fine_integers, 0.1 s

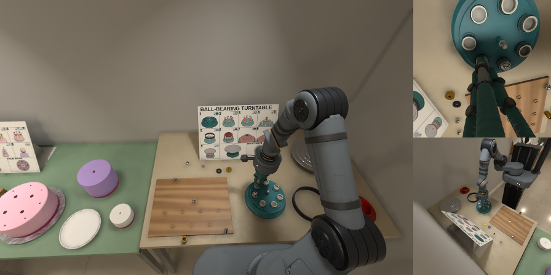R 467 -85 93, 0 0 -100, -87 -50 0, 18. Base. Camera 20 166 879, 68 -2 -73, -3 -100 0
46709,-8489,9253,-27190,15705,-8,1764,0,0,0

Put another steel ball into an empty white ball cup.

46666,-8491,9314,-27159,15697,-47,1183,-1,19,-1
